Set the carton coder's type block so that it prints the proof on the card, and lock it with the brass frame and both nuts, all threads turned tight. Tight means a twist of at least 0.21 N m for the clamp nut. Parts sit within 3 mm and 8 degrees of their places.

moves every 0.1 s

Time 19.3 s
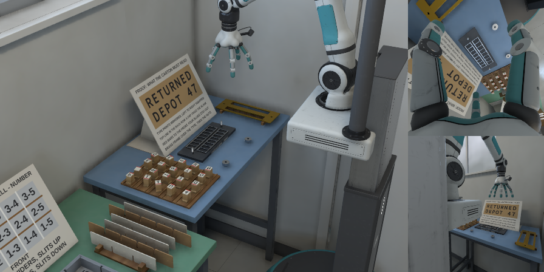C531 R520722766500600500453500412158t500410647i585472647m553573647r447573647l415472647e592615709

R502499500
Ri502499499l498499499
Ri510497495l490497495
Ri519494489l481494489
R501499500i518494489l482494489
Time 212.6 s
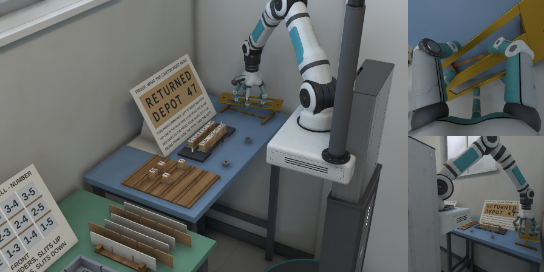C531 R546782803500600501524499597109t500444646i548481646m537554647r463555647l452481646e573648734

R480491471500481500500
R477493470499481500500
R475495470499481500500
R475496471500482500500i498512499m497482499r503482499l501512499
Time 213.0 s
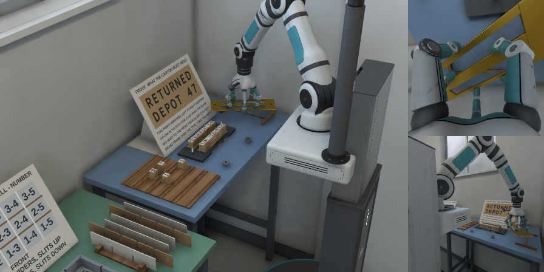C531 R538780792500600501499499600110t500444646i548481646m537555647r463555647l452481646e569644727

R475496472500482500500
R475496473500481500500
R474497474500481500500
R474497474500481500500
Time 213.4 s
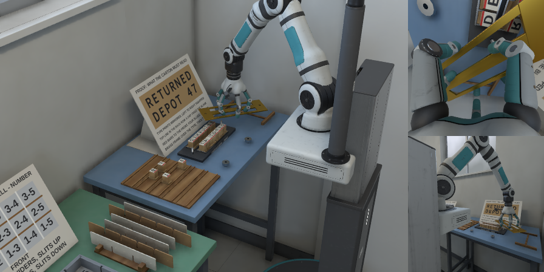C531 R525780779500600501468499595110t500444646i548482646m537555647r463555647l452482646e564642722

R474498474499481500500i498512499m498481499r503482499
R473498474499481500500
R473498474500481501500
R473497474500481501500
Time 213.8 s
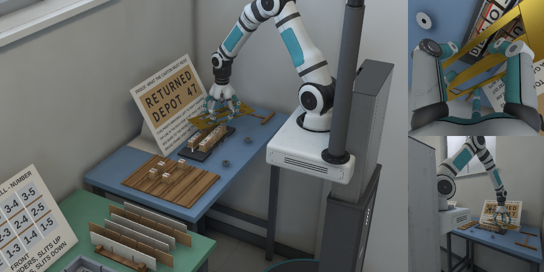C531 R513780768500600501442499581110t500444646i548482646m537555647r463555647l452482646e559642717

R473497474500481500500
R473496474500482500500t500509499m499481499r502481499
R475496474499482500500
R478498477499483501500
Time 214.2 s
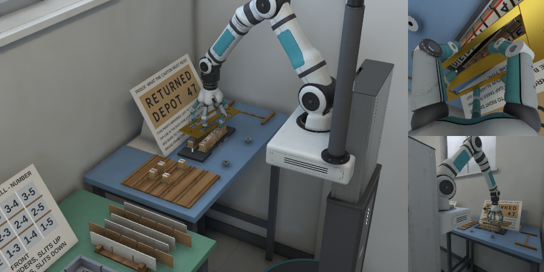C531 R501780757500600501421500562110t500444646i548482646m537555647r463555647l452482646e554642712

R482500481500486501500
R488503487500491500500
R495506493500495500500
R499504498
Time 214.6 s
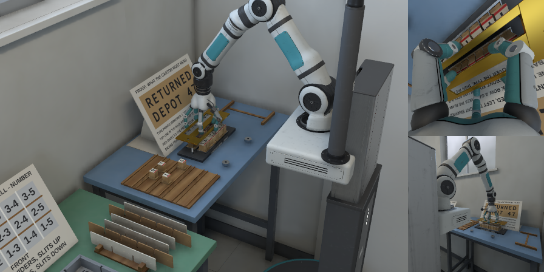C531 R495783750500600501413499549110t500444646i548482646m537555647r463555647l452482646e550643710

hold
hold
hold
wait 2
R502497501
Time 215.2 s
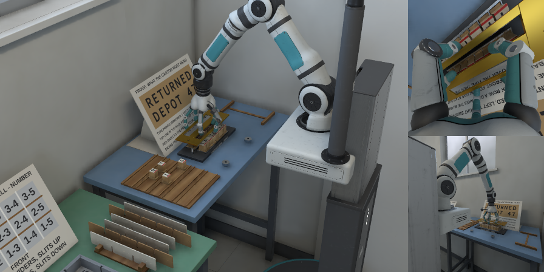C531 R495783751500600501413499549110t500444646i548482646m537555647r463555647l452482646e549644710

hold
hold
hold
R499499501498501498500
R497501501497501496500
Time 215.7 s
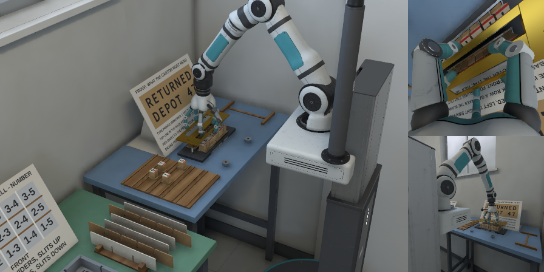C531 R495784751501600500413501549110t500444646i548482646m537555647r463555647l452482646e549644711

R497503501497501495500
R499504500497500495500
R501503500497500495500
R501502500498500496500
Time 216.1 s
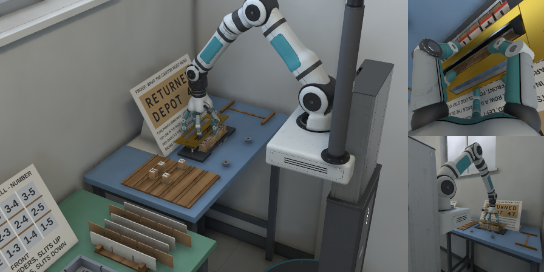C531 R494786751509599495414510550110t500444646i548482646m537555647r463555647l452482646e545649713

R500501501499500498500
R501503500t500507499i497504499m495488500r505488500l503504499
Rt500502500i500503500m500495500r500495500l500503500
Rt500499500i501500500m501500500r499500500l499500500
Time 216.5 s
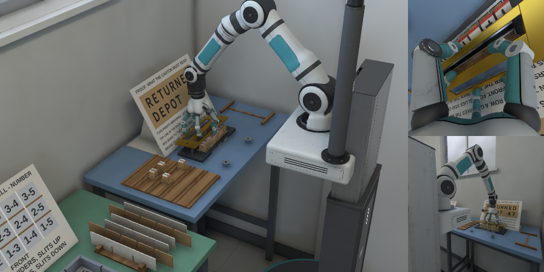C531 R494788751511599494414512549110t500444646i548481646m537555647r463555647l452481646e543650714

Rm501500500r499500500
Rt500499500i501500500m501500500r499500500l498500500
Rt500499500i502501500m501500500r499500500
Rt500497500i504500500m502502500r498502500l496500500
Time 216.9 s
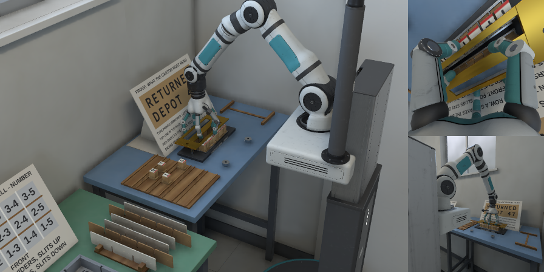C531 R494788751510599494414512549114t500443647i549480646m538557647r462557647l451480646e543650714

Rt500492500i511499500m506505500r495505500l490499500
Rt500489500i519497500m508507500r492507500l481497500
Rt500488500i524496499m508508500r492508500l478496499
Rt500489500i516497500m507508500r493508500l485497500
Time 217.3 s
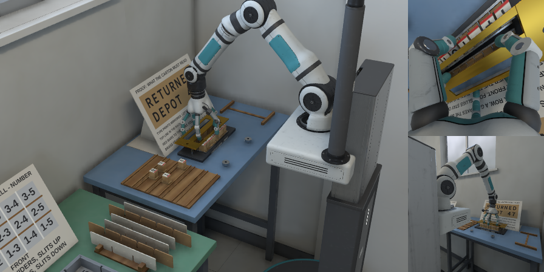C531 R494788751510599494414512549134t500432647i566478647m546564647r454564647l434478647e543650714

Rt500490500m505507500r494507500l491498500
Rt500494500m503503500r497503500l497499500
hold
Rm499498500r501498500
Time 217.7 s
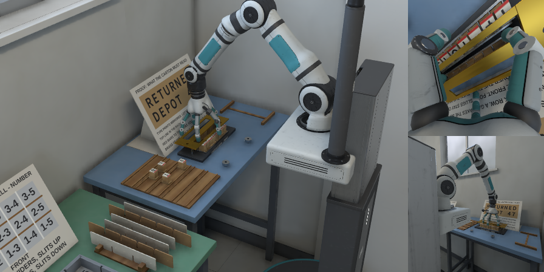C531 R494788751511599494414512549151t500422647i574476647m551570647r449570647l426476647e543650714

Rr502498500
Rm498498500r502498500
R501495500m498498500r502498500
R502492500499500499500m498498500r501498500
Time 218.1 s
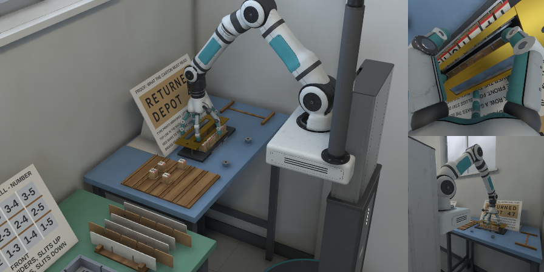C531 R494787751511599494414512549146t500422647i574476647m548567647r452567647l426476647e544650714

R504494498m498498500r501498500
R505498497m499498500r501498500
R507499497m499498500r502498500
R508499497m499498500r501498500
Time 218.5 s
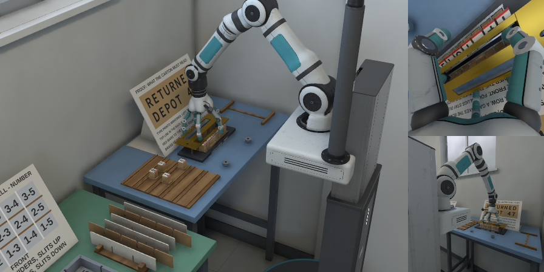C531 R496786750511599493414513549143t500422647i574476647m547565647r453566647l426476647e545649714

R508499496r501498500
R507499496r501497500
R506499497m499497500r501497500
R505499498m499497500r501497500
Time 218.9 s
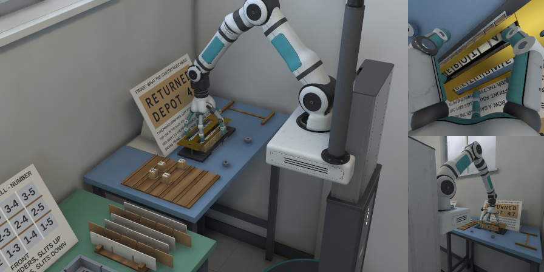C531 R498786749511599493414513549142t500422647i574476647m546564646r454564646l426476647e546648713

R503495499r501497500
R500491501501500501500m499497500r501497500
R500492501503500506500
R500495500505500510500m500499500r500499500
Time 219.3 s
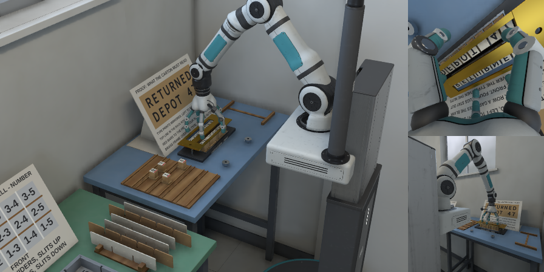C531 R498783749506600496413507550138t500422647i574476647m545562646r455562646l426476646e548645711

R501498500507500512500m500501500r499501500
R500499501507500512500
R500499501504500507500
hold
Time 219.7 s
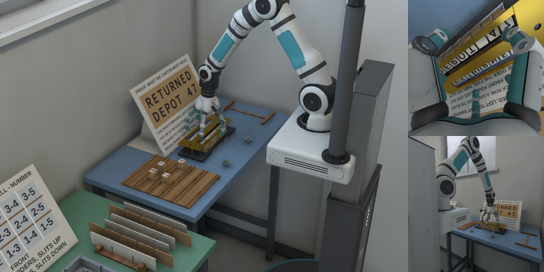C531 R497783749493600504414492550139t500422647i574476647m545563646r454563646l426476646e553641709

hold
hold
hold
Rt500498500i506498499m501502500r499502500l494498499
Rt500494501i517494496m504505501r497505501l483494496
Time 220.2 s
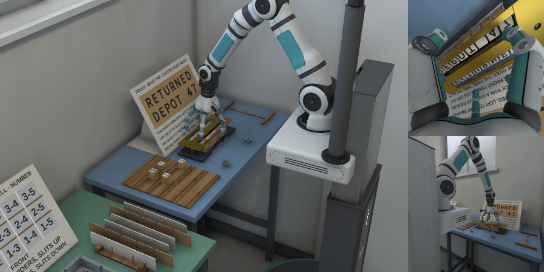C531 R497783749493600504413492550142t500421647i577475646m546564646r453564646l423475646e553641709

Rt500491500i530490489m506508500r495508500l470490488
Rt500492500i529490486m506508500r495508500l471490486
Rt500494499r496505500
Ri511497491r498502500l491497494
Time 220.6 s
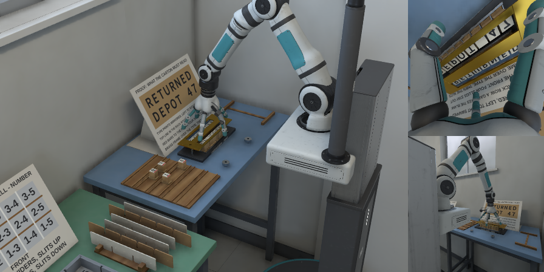C531 R497783749493600504413492550158t500411647i607465634m553573646r448573646l393465634e553641709

Rl494499495
hold
Rt500503500m499498500r501498500
R501501499500500501500t500507500m497496500r503496500
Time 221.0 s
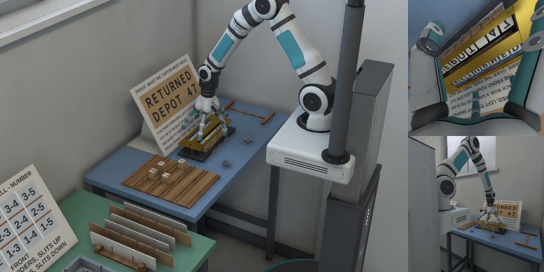C531 R497783749493600504414492550158t500412646i613464629m552572647r448571647l387464629e553641709

R500502499t500509500m495493500r505493500
Rt500510500m494492500r506492500
R500500500t500509500m494492500r506492500
R501503500t500507500m497497500r503497500
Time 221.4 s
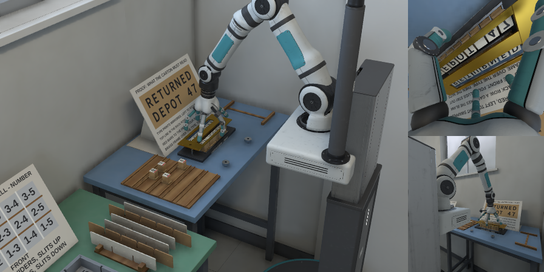C531 R497784749492600504414492550137t500424647i613464629m545562647r455562647l387464629e552641709

R501506500t500504500m497497500r503497500
R501508500t500495500m499499500r501499500l500500501
R501508500t500499501i498500502m497495500r503495500l503500503
R501507500t500499500i500499500m499498500r501498500l501500501
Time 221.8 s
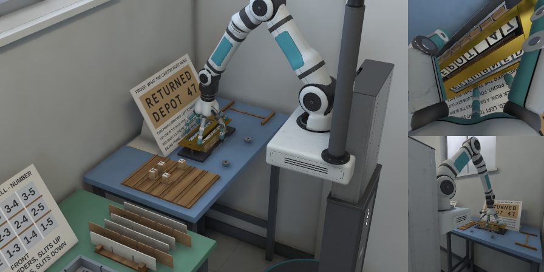C531 R497787749493600504414492550134t500423647i613464629m543560647r457560647l387463629e550643710

R501506500t500504500
R501505500t500505500i499500500m498497500r502497500
R501503500t500509501i495502504m496494501r505494501l502501502
R502503500t500512501i494502505m494491501r507491501l506502505
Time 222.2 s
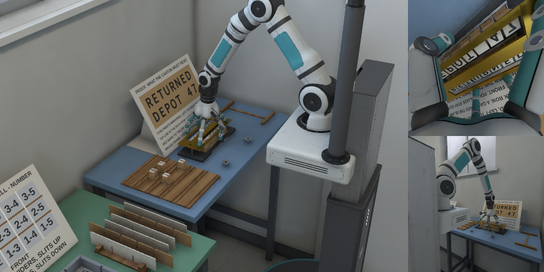C531 R496789749493600504413492549121t500432648i612463629m540556647r460555647l388464630e549644711

Rt500498500i501500500m502502500r498502500l499499499
R502502500t500494499m503504499r496504499l497499497
Ri500501501m504505499r495505499
Rm502502499r498503499
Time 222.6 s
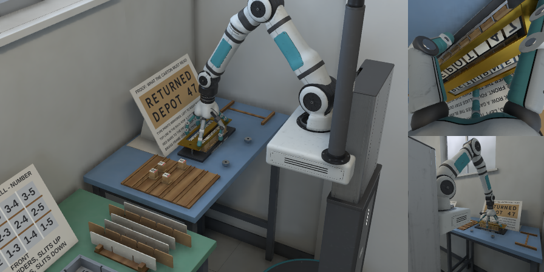C531 R496790749493600504413492549129t500428647i614463628m543559647r457559647l385463627e549644711

R502502500500500501500r500501500l498500498
R502503500i498501502
Ri499500501
Ri498501502m499500500l500500499
Rl501500500
Rt500503500i497501503m497497500r502497500l503501503
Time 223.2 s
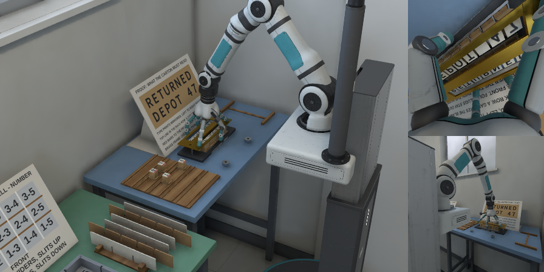C531 R497790749493600504413492549129t500428647i615463627m542559646r457559647l385463627e549645711

Rt500507500m496494500r504494500
Rt500510500m494491500r506492500
Rt500509500m493491500r506491500l502500502
Rt500506500m500500501r499500500
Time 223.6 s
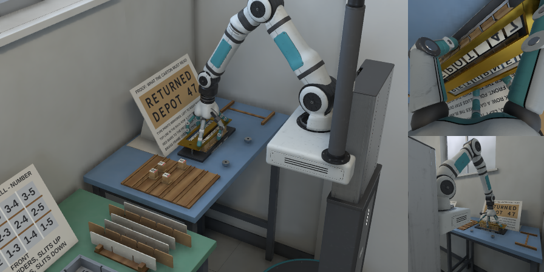C531 R496790749493600504413492549113t500438647i616462626m538554646r462554647l385462627e549645711

Rt500504500i497501503
Rt500505500m502501500
Rt500505500
Rt500498500i496501503m498495500r503495500l503501503
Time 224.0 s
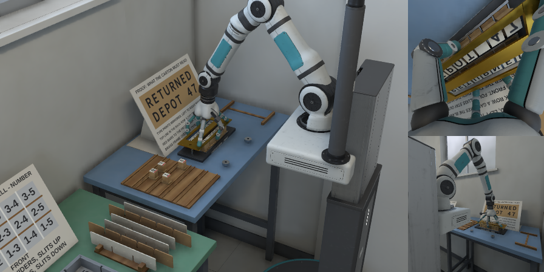C531 R497790749493600504413492549113t500444647i615463627m539555647r460555647l385462626e549645711

Rt500504499i494502505m493489500r508489500l506502506
Rt500513498m489483499r512483499l507502507
Rt500516497i493502506m488483499r512483499
Rt500520496i493503507m486479497r513479497
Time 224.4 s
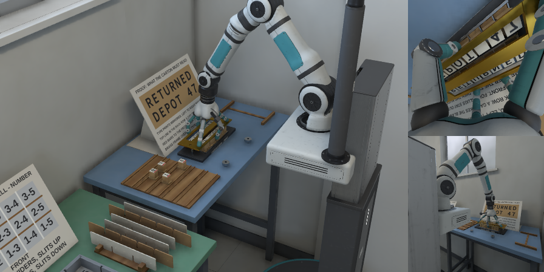C531 R496790749493600504413492549105t500445646i615462626m536552647r465552647l385462626e549645711

Rt500520496m488479497r512479497
Rm491479497r510479497
R502501499t500520496i494502506m493480498r508479498
Rm494480498r507479498
hold
Ri495503505m494479497r505479497
R502500499
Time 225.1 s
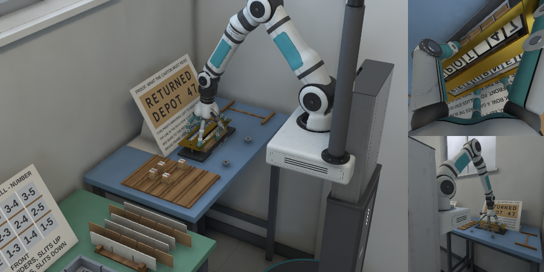C531 R496790749494600504413493549101t500445646i615461626m533550647r467551647l385462626e549645711

R502498499m495479497r504478497
R503495499
R503493499i495503505m496479497r504478497
R502492500
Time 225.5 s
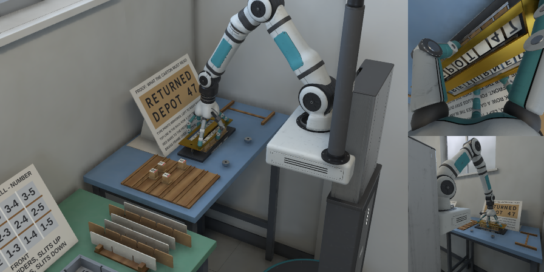C531 R497789749493600504413492549101t500443647i615462626m533550646r467549647l386462628e549644711

R501492500i495503505m498479498r503479497l507503507
R502494500
R503494500
Ri494503506m498479497r502478497l508504507
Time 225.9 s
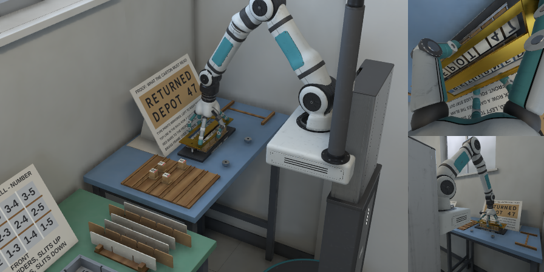C531 R497788749492600504414491549101t500443647i615462627m533549646r466549647l387462629e551643710

hold
Rm499479497l509504508
Ri495503505r501478497l510504508
Rm500480498l509503507
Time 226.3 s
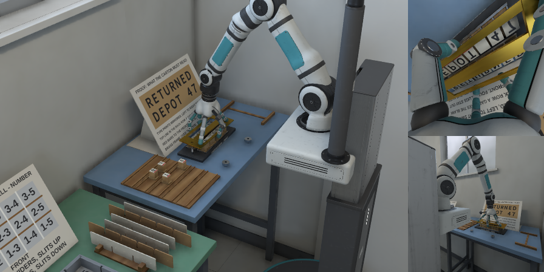C531 R498788749492600504414491549101t500441647i615462627m534548646r466548647l393465634e551643710

R501498499500500498500
R501500500499499494500t500526494i494502505m500484498r502482497
R501502500499499493500t500520496i494502505m500491500r500489499
R501503500t500519497i494502505m501493500r499490499l501501501
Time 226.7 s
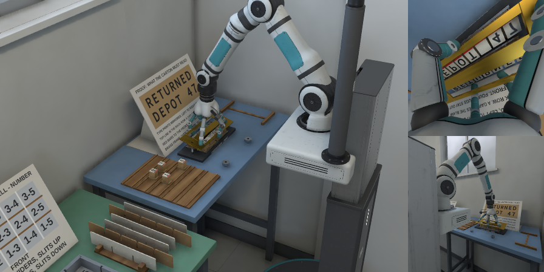C531 R498788749499600503413498549095t500442647i612463629m535541646r465542646l399467639e549644711

R501502500500500499500t500517497m501494500r498491499
R501497500
hold
Ri494502505
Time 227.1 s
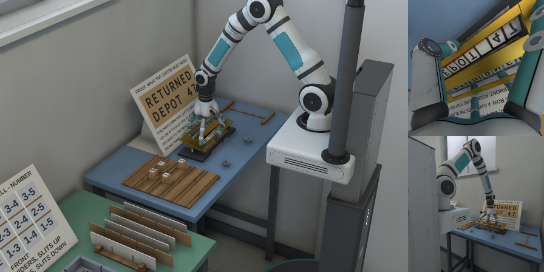C531 R498788749501600502413499549096t500442647i611464630m536542646r464543646l399467639e548645711

hold
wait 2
R501497500t500521496i494502505m499492499r501489499
R501496500m498491499
R501495500t500520496
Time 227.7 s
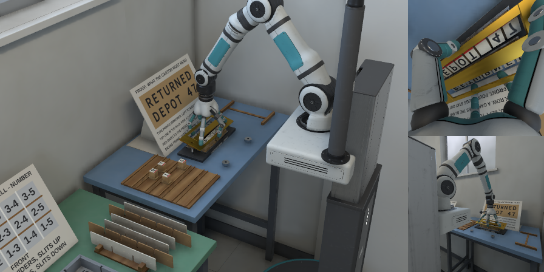C531 R498788748500600502413499549096t500442647i609464632m535542646r465542646l399467639e548645711

R501493500t500519497i494502505m499492500
R501495501t500517497i494502505m500493500r501490499
R502503500500500499500t500492502i507498495m498503501r505505501l490497492
Rt500486503m500508501r503511502l489496491
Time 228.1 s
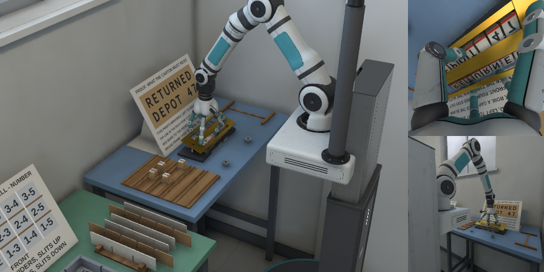C531 R498787749501600502413500549082t500454645i609464633m533538646r467537646l398467639e549644710

Rm500509500r502512501
Rt500492501m498507500r500506500
Rt500492501m498502500r500501500
Rt500491501m499500500r500499500l496499497
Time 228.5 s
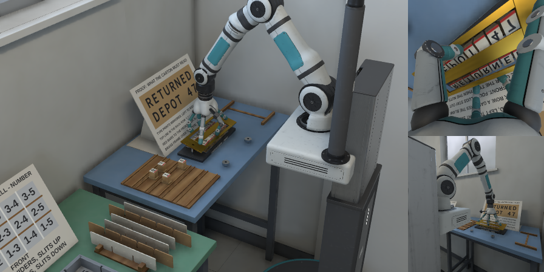C531 R498787749501600503413500549091t500450646i612464630m532545647r468545647l393465634e549644710

Rt500490501
Rt500490501m500499500l496499497
Rl496499496
Rt500492501
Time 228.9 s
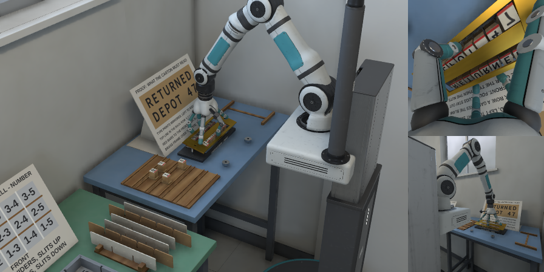C531 R498787749501600503413500549093t500446646i612464630m532545647r468545647l389464631e549644710

Rl497499497
hold
hold
hold
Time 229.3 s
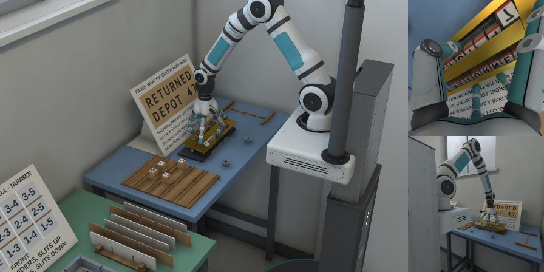C531 R498787749501600502413500549094t500444647i612464630m532545647r468545647l388464630e549644710

R502500499t500495500
Rt500496500
R502499500
R502497500t500497500
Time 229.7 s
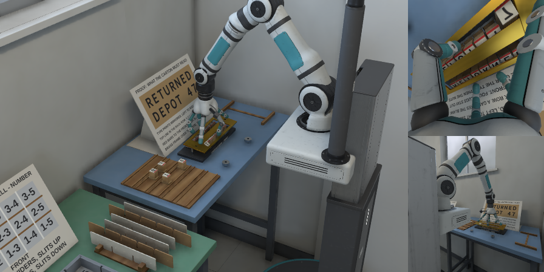C531 R498786749501600502413500549095t500444647i612464630m532544647r468545647l388464630e549644710

R502496500
R502497499t500498500
R502500499500499500500
R502503500500499499500
